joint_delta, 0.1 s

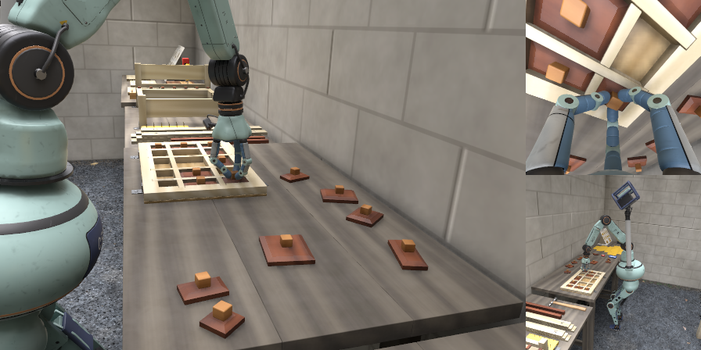R joints -32 31 115 -18 25 47, 374 230 43, 7 -3 -100, 100 0 7, 15, tips 0 -13 143, 15 8 144, -15 7 144. Torso joints 270. Base. Camera 125 -785 388, 29 90 -32, 96 -29 4

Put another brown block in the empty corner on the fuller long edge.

R515509498553487438485t500508496i471492481m530493481 B500500500
